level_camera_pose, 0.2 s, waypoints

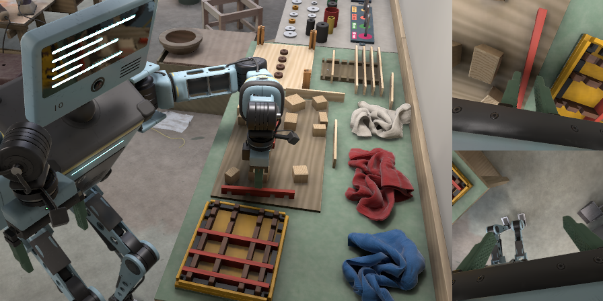R -308 658 566, 0 100 0, -60 0 -80, 110. L 83 864 960, 1 100 0, -11 0 -99, 23. Base. Camera 930, 0 62 78, 100 1 0
R423664391500600500440500420110 L521716490501600500489500401023 B500500500

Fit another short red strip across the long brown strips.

L521720490500600500489500401023
